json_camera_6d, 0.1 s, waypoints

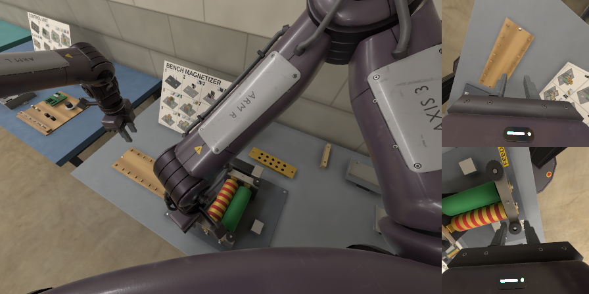R -64 199 510, 0 59 81, -66 61 -44, 36. L -329 -47 657, 0 59 81, 8 -81 59, 36. Base. Camera 1508, 0 -59 -81
{"right": {"position": [-0.064, 0.199, 0.510], "rotation": [0.755, 0.532, -0.384, -0.656, 0.611, -0.443], "gripper": 0.036}, "left": {"position": [-0.329, -0.047, 0.657], "rotation": [-0.997, -0.062, 0.043, 0.076, -0.806, 0.586], "gripper": 0.036}, "base": [0.000, 0.000, 0.000]}

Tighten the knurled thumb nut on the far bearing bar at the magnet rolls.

{"right": {"position": [-0.064, 0.199, 0.511], "rotation": [0.999, 0.029, -0.016, -0.033, 0.811, -0.584], "gripper": 0.036}, "left": {"position": [-0.329, -0.047, 0.657], "rotation": [-0.997, -0.063, 0.042, 0.076, -0.806, 0.587], "gripper": 0.036}, "base": [0.000, 0.000, 0.001]}
